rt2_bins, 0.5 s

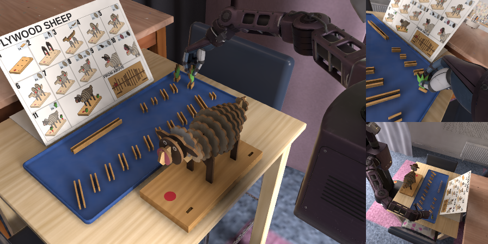R 642 -283 69, -13 33 -94, 94 35 -1, 2, tips 13 33 104, 19 48 104, 3 47 103, -8 34 55, -18 33 50. Base. Camera 7 485 712, 50 -57 -65, -75 -66 0

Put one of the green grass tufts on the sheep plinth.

0 126 129 130 128 128 128 255 128 128 128 128 128 128 128 128 128 128 128 128 128 128 128 46 169 129
